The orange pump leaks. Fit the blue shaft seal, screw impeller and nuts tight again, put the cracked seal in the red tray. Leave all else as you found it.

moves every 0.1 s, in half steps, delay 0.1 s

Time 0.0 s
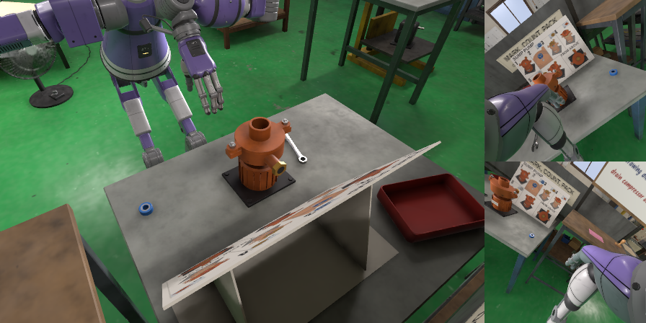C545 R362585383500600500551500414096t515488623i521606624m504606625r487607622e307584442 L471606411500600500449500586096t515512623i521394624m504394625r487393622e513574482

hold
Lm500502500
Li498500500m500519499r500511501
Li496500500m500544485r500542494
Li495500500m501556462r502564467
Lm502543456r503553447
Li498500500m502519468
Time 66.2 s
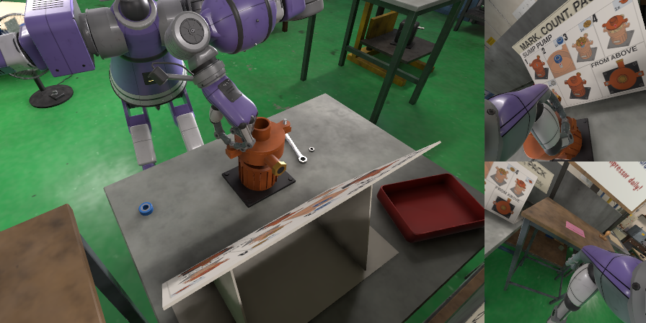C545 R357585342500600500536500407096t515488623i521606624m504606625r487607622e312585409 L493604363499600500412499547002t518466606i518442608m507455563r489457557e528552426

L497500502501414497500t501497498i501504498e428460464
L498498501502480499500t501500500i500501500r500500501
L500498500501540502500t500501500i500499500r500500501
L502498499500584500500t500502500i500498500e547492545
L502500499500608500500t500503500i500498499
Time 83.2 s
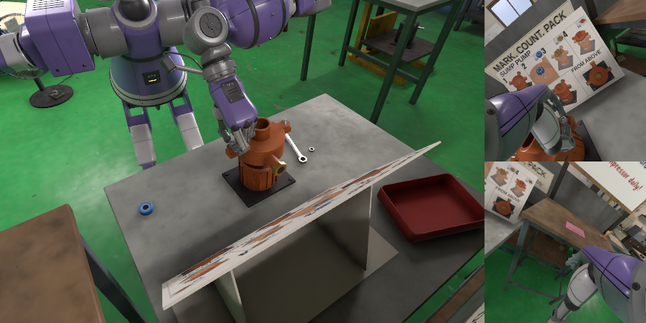C545 R357585342500600500536500407096t515488623i521606624m504606625r487607622e312585409 L493604363500600501454499589009t518471606i518437608m506457565r490459558e537554437

L501500497499608503500t500496500e532538544
L502500496499602503500t500500499i500501499
L501500497499594503500t501499499i501503498m500500499
L501502497499548503500t500497498i501505497m500500497r500499498
L501500497498492501500t500495498i501506497r500500497
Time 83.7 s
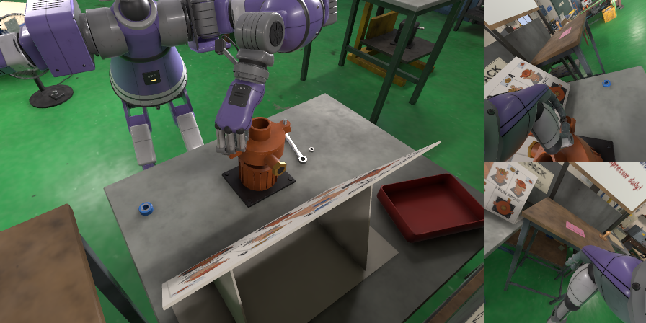C545 R357585342500600500536500407096t515488623i521606624m504606625r487607622e312585409 L493604363501600500547499588003t518467606i518441608m507457574r490460566e544565445

L501500502500444500500t500496498i501504498m500500497e497476507
L499500503500416500500m500500497r500500497
L501500502500402500500t501496498i501505498m500500497r500500497e483480475
L501500502500390500500t501495498m500500497
L499498503500384500500m500500497r500499497
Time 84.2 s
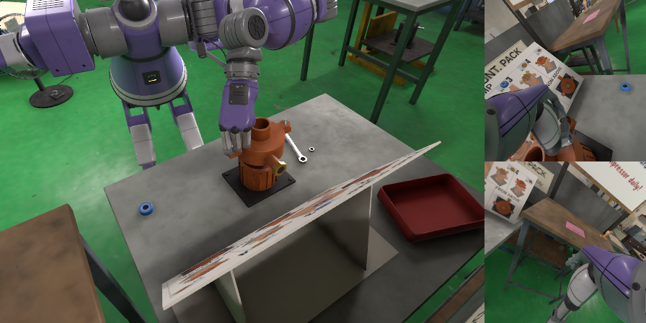C545 R357585342500600500536500407096t515488623i521606624m504606625r487607622e312585409 L493605363500600501500499600001t517466605i519442607m507457569r490460561e543561444

L499498503499382498500m500500497e440458425
L499498503500384500500i501506498m500500497r500499497e427454424
L499494503502386499500m500500497
L498494501502382499500e416468429
L497494502503384498500m500499498r500499498e409454443
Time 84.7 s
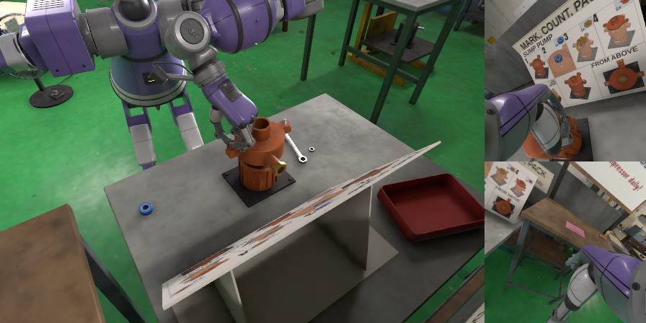C545 R357585342500600500536500407096t515488623i521606624m504606625r487607622e312585409 L493604363499600500412499547001t518466606i519443608m507457565r490458557e527552426

L497490502503406498500e419454463
L497492502501450497500e457476483
Le488494496
Lt501496498i501505497m500499500r500499500
Lt501498499i500503498
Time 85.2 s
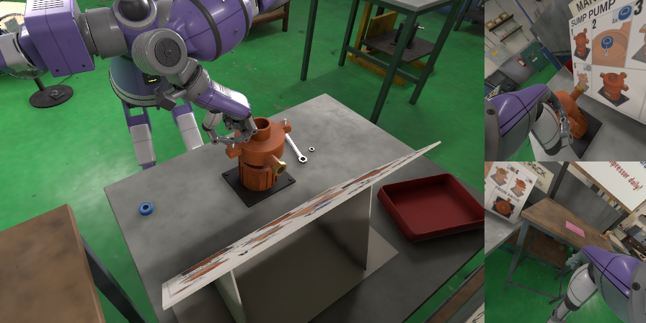C545 R357585342500600500536500407096t515488623i521606624m504606625r487607622e312585409 L492602364500600500402500483001t518466606i519443608m507456563r490458556e513544418

Lt501499500m500500502r500500502
L499496498r500501503
L500492500m500501503
L500488500t500498499r500501502
L497482502500506500500
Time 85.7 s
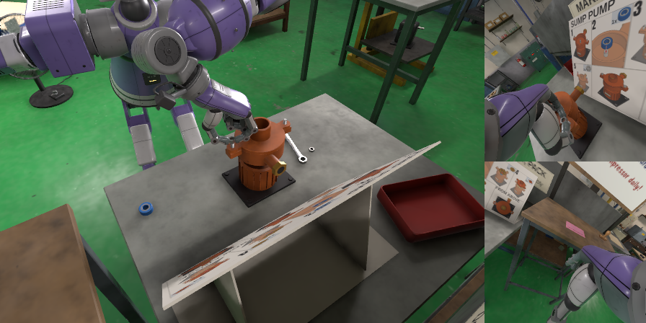C545 R357585342500600500536500407096t515488623i521606624m504606625r487607622e312585409 L492602364500600500401500483002t518466606i518442608m507456565r490458558e512544418

L489474502500516500500
L479474505500532500500
L465490509500550500500
L457506512500564500500m500500501e518490519
L455512511501570502500e521494520
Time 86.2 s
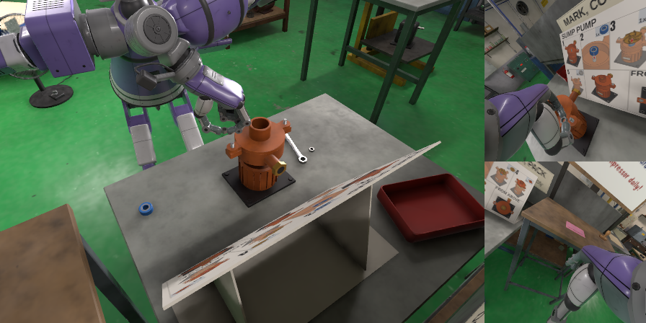C545 R357585342500600500536500407096t515488623i521606624m504606625r487607622e312585409 L488597365500600500400500506002t518466606i518442608m507456566r490458559e513541420

L455516511501570502500t500497498e521500517
L453524513500568500500i501504498m500500499r500499499
L453536513498568501500t500496498i501505498m500499498r500499498e531528506
L455554511501566502500t500496498i501505497m500500497e535552495
L464572507501556502500t500495498i501506497m500499497r500499498
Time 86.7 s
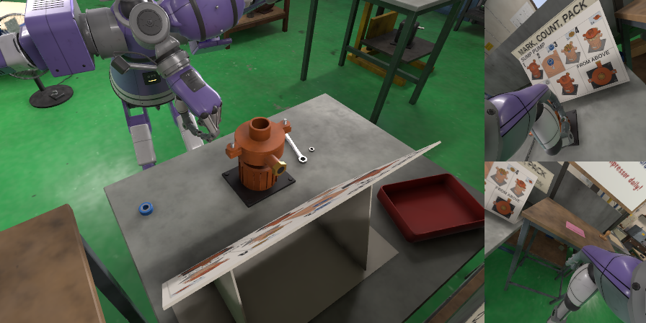C545 R357585342500600500536500407096t515488623i521606624m504606625r487607622e312585409 L475603368501600500425501566002t518466606i519442608m507456566r490458558e519543424

L479590505498534501500
L491598504498514501500t500494497i501506497
L497596502t500496498i501505498e499550477
L500584500t500498499i500503499m500500501r500501500e497538481
L500566500m500501502r500501501
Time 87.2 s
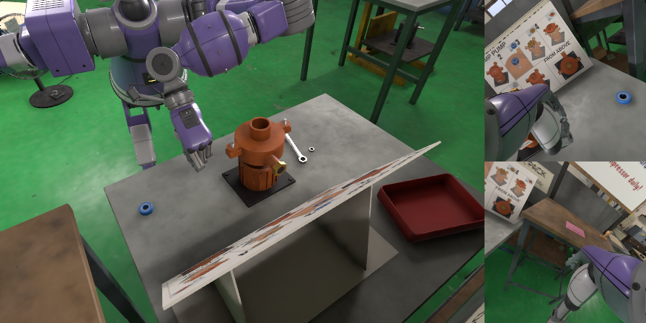C545 R357585342500600500536500407096t515488623i521606624m504606625r487607622e312585409 L470626369500600500446500584002t518466606i518443608m507455563r490457556e523558419

L500548500r500501502
L500530500m500501502
L500522500i501504498m500500502r500501502
L500516500
L500512500
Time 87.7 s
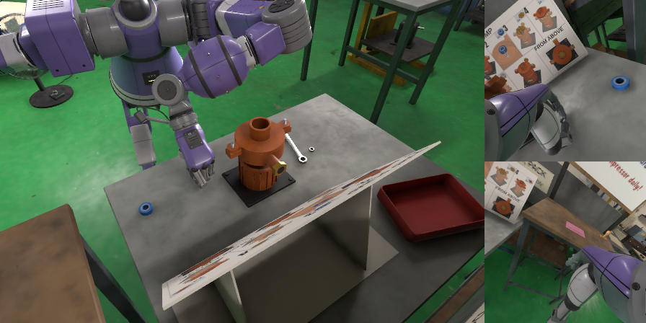C545 R357585342500600500536500407096t515488623i521606624m504606625r487607622e312585409 L470638369500600500446500584001t518466606i518442608m507456566r490458558e523565416

L500508500
L500506500
hold
hold
Li500503499
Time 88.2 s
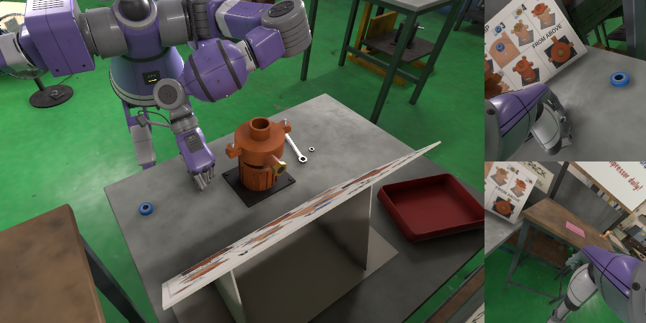C545 R357585342500600500536500407096t515488623i521606624m504606625r487607622e312585409 L470640369500600500446500584002t518466606i519442608m507456566r490459559e523566416

Lt500499500i500501500
Lt500501500i500499500
hold
Lt500502500i500498500
Lt500503500i500497500
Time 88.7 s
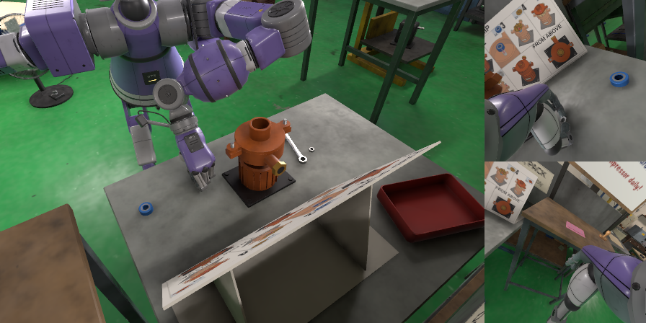C545 R357585342500600500536500407096t515488623i521606624m504606625r487607622e312585409 L470640370500600500446500584003t518467606i519441608m507456566r490459559e523566416

Lt500506501i499493500m500500501r500500501
Lt500504500i499493500m500501504r500501504
Lt500501500i499494500m500501505r500501505
Li499496500m500500505r500501505
L500498500m500500504
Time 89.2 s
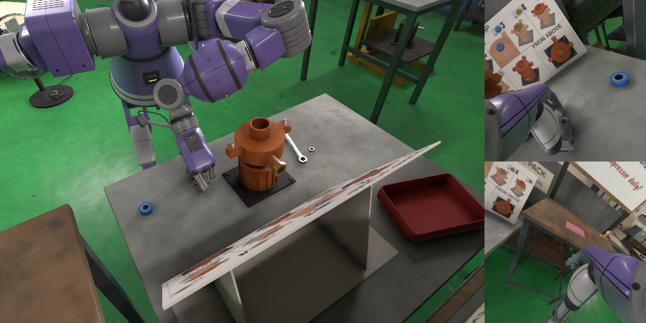C545 R357585342500600500536500407096t515488623i521606624m504606625r487607622e312585409 L470641370500600500446500584011t518472606i518434607m507457570r490459562e523566416

L500486500t500499500i500501500r500500502
L502472499t500496499i501505499m499500500r500500499
L500458500t500494498i501507498m500500497r500500497e505470511
L500450500t500501500i500499500m500500501r500500501e501464512
L500464500i500498501m500500502
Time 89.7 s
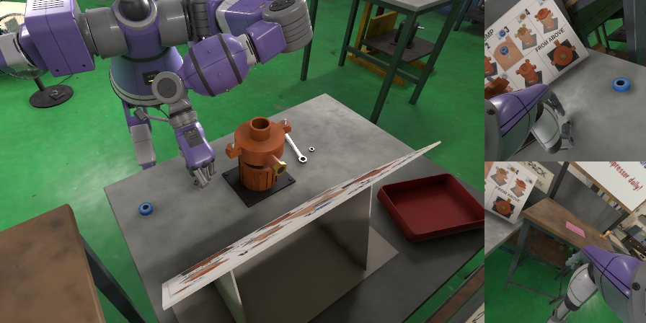C545 R357585342500600500536500407096t515488623i521606624m504606625r487607622e312585409 L470635369500600500446500584006t518468606i518437607m506456572r490460564e523563417

hold
Li500500501
L500500500
hold
Lt500502503i499498503m500500503
Lt501509512i499486514m499499517
Lt502523518i501471517m498481540
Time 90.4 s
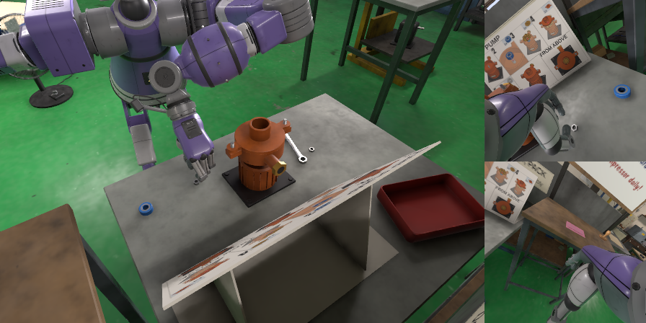C545 R357585342500600500536500407096t515488623i521606624m504606625r487607622e312585409 L470631370500600500446500584012t518472608i517433610m506457576r490460566e523560418

Lt497533514i503465511m498450546
Lt499531506i506475503m501440533
Lt498518500i506488499m502454512
Lt499507499
Lt498503499m501493499
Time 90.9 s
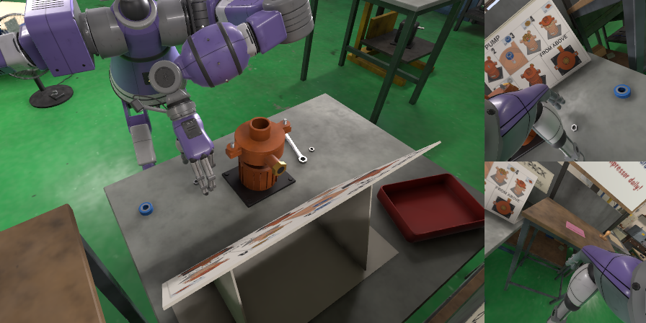C545 R357585342500600500536500407096t515488623i521606624m504606625r487607622e312585409 L470631369500600500446500584096t517510624i523395625m506397626r490460566e523560418

L500498500t499498501i500502501m500502500
L500478500t499492501i500506500m500508500
L500452500t500489501i500510500m500512500
L500424500t500488500i500510500m500511500
L500402500t500490500i500510500m500512500e501448526
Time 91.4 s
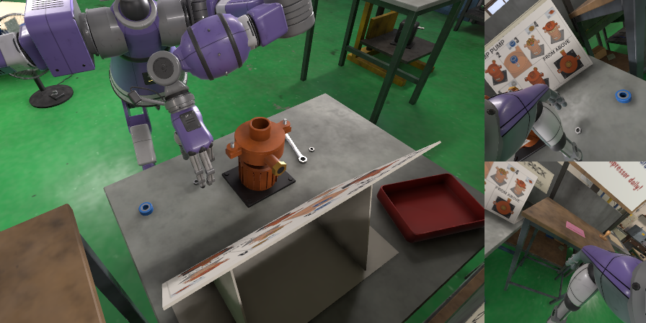C545 R357585342500600500536500407096t515488623i521606624m504606625r487607622e312585409 L470624370500600500446500584082t515502625i523406626m506404625r490460566e524557419

L500392500t500496500i500499500m500502500e499442530
L502390499t500492501i500505500m500505500r500500499e501458526
L520394501t500499500i500500499m500502500r501500500e513480527
L543408502t500497500i500503500m500505500
L573442504i500503500m500504500
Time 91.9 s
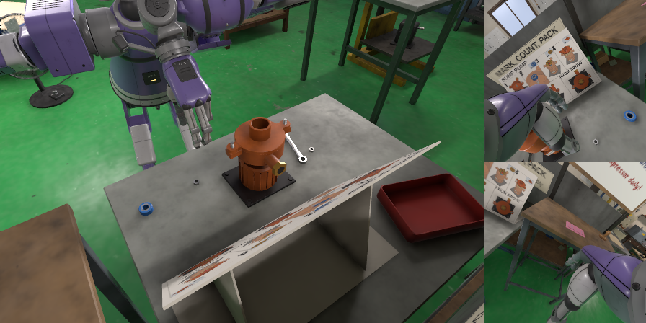C545 R357585342500600500536500407096t515488623i521606624m504606625r487607622e312585409 L473595370500600500446500584065t515492625i523412625m506412626r490460566e525546427

L597474507t500496499i500504500r499500500
L609494508t500483499i500510500m500509499r499500497
L608502506t499500500i500501500m500500499r499500500e556546561
L593504505m500499500e544544550
L575506504r500500502e531532542
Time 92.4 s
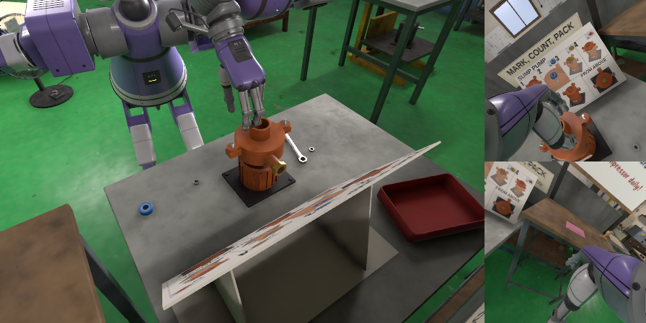C545 R357585342500600500536500407096t515488623i521606624m504606625r487607622e312585409 L499590371500600500446500584051t515484625i523418626m506419625r490460565e539552443

L541518504e517518525
L514534503m500499500
L500536500
L500532500
L500520500
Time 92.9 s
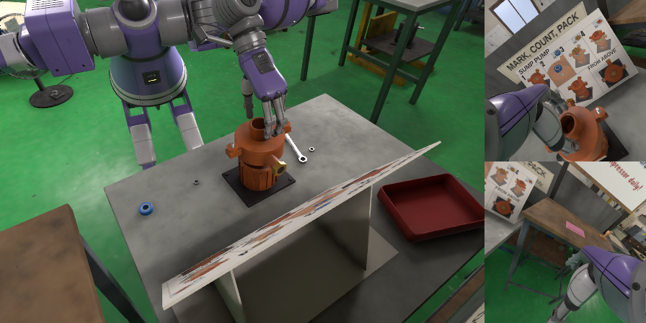C545 R357585342500600500536500407096t515488623i521606624m504606625r487607622e312585409 L507596372500600500446500584060t514491625i523416626m506415625r490460566e544559449

L500514500
hold
L500502500
Lt501499500i500502500m500502500
Lt501496500i500504500m500505500
Li500504500
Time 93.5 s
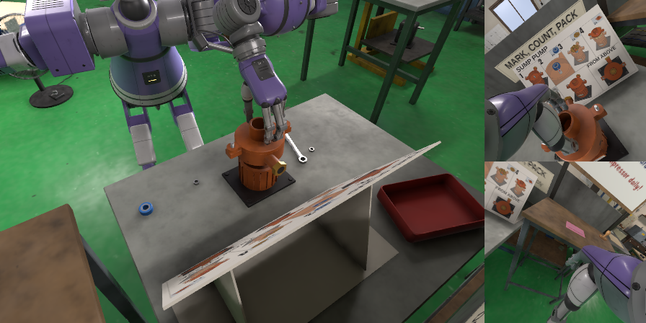C545 R357585342500600500536500407096t515488623i521606624m504606625r487607622e312585409 L507599372500600500446500584060t515491625i523416626m506416625r490460566e545560449

Lt500496500i500505500m500505500
Lt500496500i500505500m500505500
Lt500496500i500505500m500505500
Lt500496500i500505500m500505500
Lt500496500i500506500m500505500
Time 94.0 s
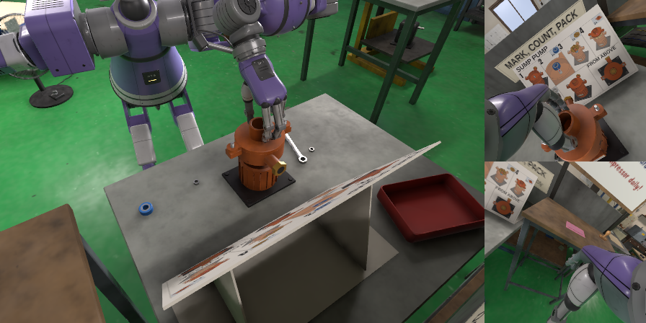C545 R357585342500600500536500407096t515488623i521606624m504606625r487607622e312585409 L507599372500600500446500584046t515485625i523423626m506424625r490460566e545560449

Lt500495500i500506500m500505500
Lt500499500i500501500m500501500
Lt500489498i500505499m500505499r500500499
Lt501477494i499511497m500510496r500500497
Lt502468490i498516495m500515494
Lr500500497
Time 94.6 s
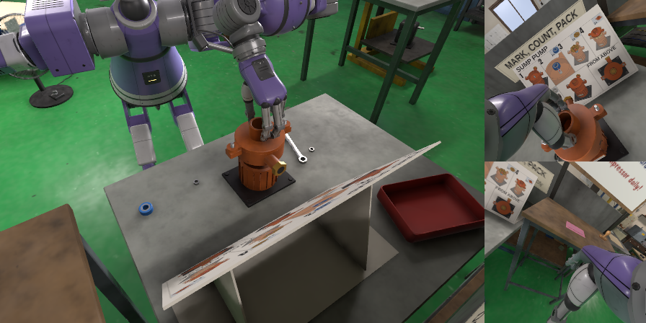C545 R357585342500600500536500407096t515488623i521606624m504606625r487607622e312585409 L507599372500600500446500584038t515481624i524428625m506427625r490460564e545560449

Lt502468491i498517496m499516495r500500497
hold
Lr500500497
L500500500t501475493i499513497m500513496r500499497
Lt501477494i499512497m500511496
L500498500r500499497
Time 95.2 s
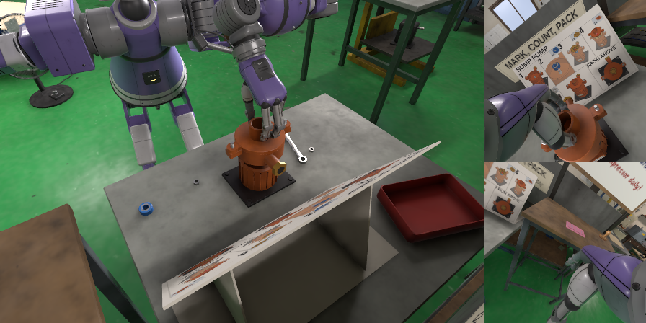C545 R357585342500600500536500407096t515488623i521606624m504606625r487607622e312585409 L507599372500600500446500584037t516481624i523428625m506428625r490460560e545560448

L500492500t501475494i499513497m500512496
L500486500t501477495i499512498r500499498
L500474500t501474493i498514497m500513496
L500464500t502471492i498515496m500514495r500499499
L500452500500500500500t502467490i498517495m500516494r500499499
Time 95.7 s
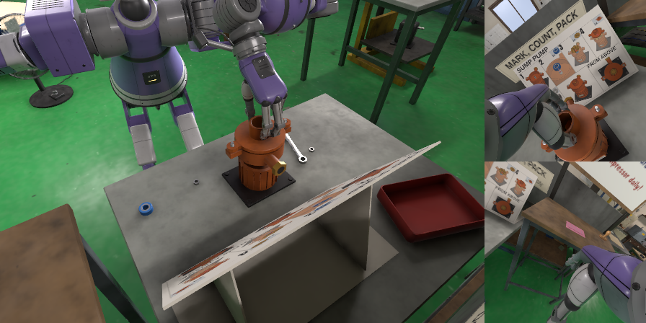C545 R357585342500600500536500407096t515488623i521606624m504606625r487607622e312585409 L507597372500600500446500584038t516481624i524428626m506428625r490458556e544559448

L508452502
L528462505
L556474511i497516496e513502537
L581486516e520510554
L596494517e522522558
